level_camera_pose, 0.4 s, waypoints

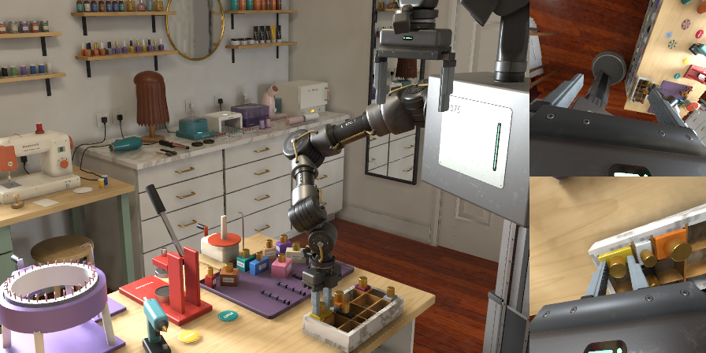R 153 805 1432, 0 100 0, 75 0 66, 33. L 253 157 989, 0 100 0, -74 0 68, 110. Base. Camera 881, 0 28 96, 100 1 0
R538701608500600500575500566033 L563539497500600500426500568110 B500500500

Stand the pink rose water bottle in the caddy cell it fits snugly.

R538688609
